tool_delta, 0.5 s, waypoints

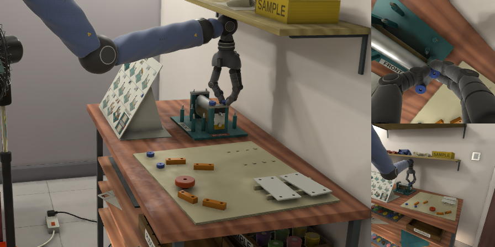R 165 566 2101, 4 100 -3, 80 -5 -59, 6, tips 0 -17 175, 15 4 175, -15 21 178. Base. Camera 1464, 1 30 95, 100 -4 0

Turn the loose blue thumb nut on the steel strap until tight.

R500503499500498554494t500526486i500490496m500475489 B500500500
